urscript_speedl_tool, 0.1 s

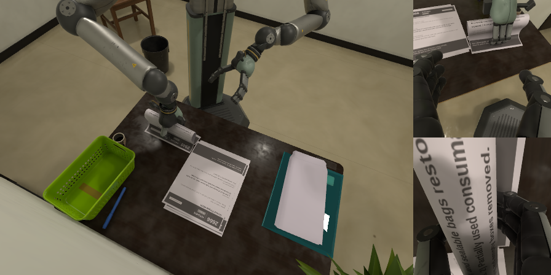R -106 767 506, 0 100 0, 52 -1 85, 25, tips 0 -24 142, 23 19 145, 0 18 145, -23 19 145. L 94 623 616, -61 58 -54, -67 0 75, 114, tips 0 68 145, 23 -64 147, 0 -64 147, -23 -65 147. Camera 784, 4 85 53, 100 -4 0

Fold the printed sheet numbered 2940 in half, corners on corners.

speedl(in_tool([0.001, 0.001, -0.017, 0.00, 0.00, 0.00]), a=5) # right
rq_move(219) # right
set_thumb([0.000, 0.000, 0.000]) # right
set_index([0.000, -0.016, -0.001]) # right
set_middle([0.000, -0.017, -0.001]) # right
set_ring([0.000, -0.010, 0.000]) # right
speedl(in_tool([0.004, 0.033, -0.002, 0.00, 0.00, 0.00]), a=5) # left
rq_move(37) # left
set_thumb([0.000, 0.000, 0.000]) # left
set_index([0.000, 0.013, 0.000]) # left
set_middle([0.000, 0.013, 0.000]) # left
set_ring([0.000, 0.012, 0.000]) # left
